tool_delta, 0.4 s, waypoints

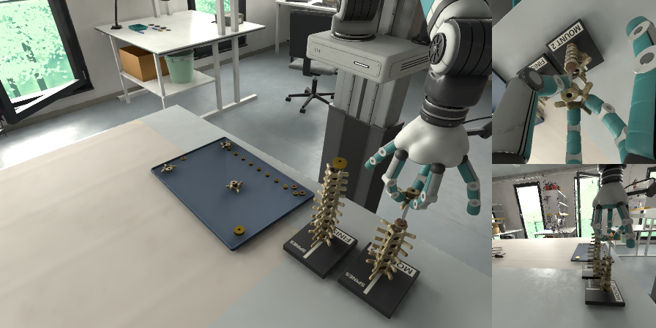R 288 378 426, 0 100 0, -69 0 -72, 29, tips 0 -23 146, 89 -29 145, 13 18 146, -13 18 146, -94 -30 144. Base. Camera 626, -1 59 81, 100 2 0

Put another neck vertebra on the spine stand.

R500500553499500501485t500512494i501500500m493492495r506491495l500500500 B500500500
